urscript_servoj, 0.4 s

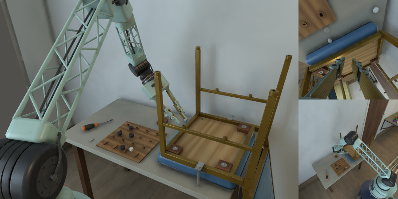R joints 30 54 96 -50 60 0, 570 -572 159, -52 -46 -72, 25 -89 39, 30. Torso joints 46. Base. Camera -447 -189 803, 87 -20 -44, -25 -97 -6
servoj([0.5252, 0.9348, 1.6730, -0.8761, 1.0396, -0.0016])
rq_move(212)
set_torso([0.046])
set_base([0.000, 0.000, 0.0000])

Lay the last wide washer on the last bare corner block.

servoj([0.3793, 1.1083, 1.5865, -0.9169, 1.2167, -0.2949])
set_base([0.000, 0.000, 0.0001])
